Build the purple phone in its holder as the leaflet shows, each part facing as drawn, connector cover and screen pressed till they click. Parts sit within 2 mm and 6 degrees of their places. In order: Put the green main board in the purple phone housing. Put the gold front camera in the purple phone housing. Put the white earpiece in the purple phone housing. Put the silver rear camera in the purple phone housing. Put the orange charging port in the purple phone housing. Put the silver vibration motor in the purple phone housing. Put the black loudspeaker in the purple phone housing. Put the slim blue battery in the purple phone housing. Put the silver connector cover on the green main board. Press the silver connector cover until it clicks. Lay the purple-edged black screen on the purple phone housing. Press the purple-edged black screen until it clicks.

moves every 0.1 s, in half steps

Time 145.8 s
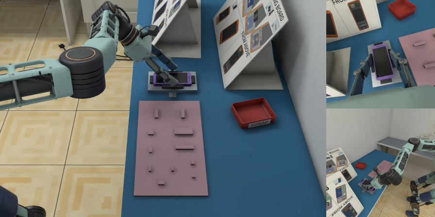C545 R512709503568573500500500400065e460640418

R500492500
R500494500
hold
hold
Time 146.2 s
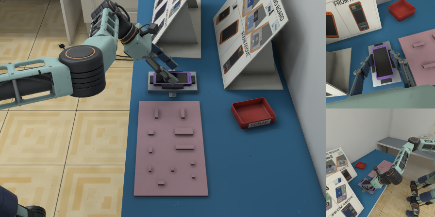C545 R512707503568573500500500400065e460639418

hold
R502500500500500500460
R502500500502500498460
R502500500502500498460
R502502498500500500461
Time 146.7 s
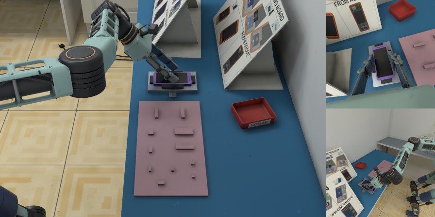C545 R512707503569573501500501400043e460639417

hold
hold
R500504500
R500510500
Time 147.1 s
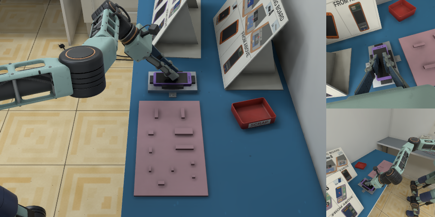C545 R512708503568573500500501400016e460639417

R500516500
R498520500
R498528500e498522502
R498534500e498524502
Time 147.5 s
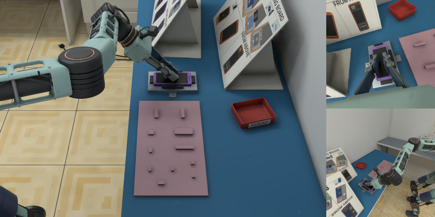C545 R512709503570572501500501400016e460641418

R498536500e498516502
hold
hold
R500532500
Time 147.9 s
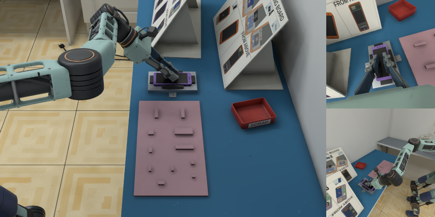C545 R512709503570571501500501400016e460641418

R500522500
R500510500
R500500500
R498492500
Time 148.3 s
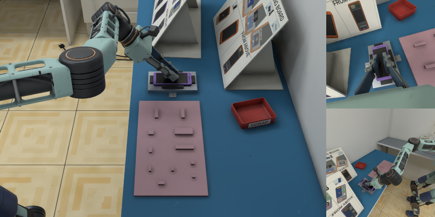C545 R512709503569573500500501400016e460640418

R498490500
R500492500
hold
hold
hold
